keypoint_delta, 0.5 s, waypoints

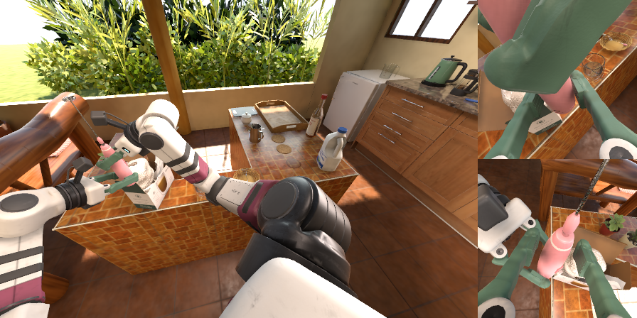R -352 290 332, -84 55 -3, -3 0 100, 46. L -347 371 334, 35 42 83, 92 -1 -39, 32. Camera 660, 0 67 74, 100 0 0

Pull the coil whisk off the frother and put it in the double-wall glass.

R521509500468430500469429500 L501500500469499512528499488
